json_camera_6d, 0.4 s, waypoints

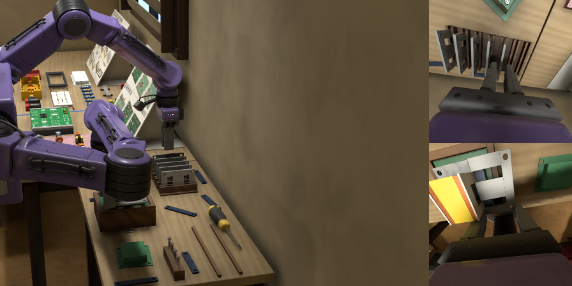R -268 135 1724, -1 94 34, 28 33 -90, 63. L -140 4 2060, -2 94 35, -28 -34 90, 20. Base. Camera 1591, 2 -94 -35
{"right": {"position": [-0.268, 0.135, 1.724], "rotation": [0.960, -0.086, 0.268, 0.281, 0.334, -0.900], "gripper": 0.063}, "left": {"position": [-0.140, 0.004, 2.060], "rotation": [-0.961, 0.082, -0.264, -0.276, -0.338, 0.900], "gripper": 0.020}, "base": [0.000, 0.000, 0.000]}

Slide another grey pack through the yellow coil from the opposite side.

{"right": {"position": [-0.278, 0.122, 1.759], "rotation": [0.961, -0.084, 0.264, 0.277, 0.336, -0.900], "gripper": 0.053}, "left": {"position": [-0.140, 0.025, 2.070], "rotation": [-0.961, 0.083, -0.264, -0.276, -0.335, 0.901], "gripper": 0.020}, "base": [0.000, 0.000, 0.000]}
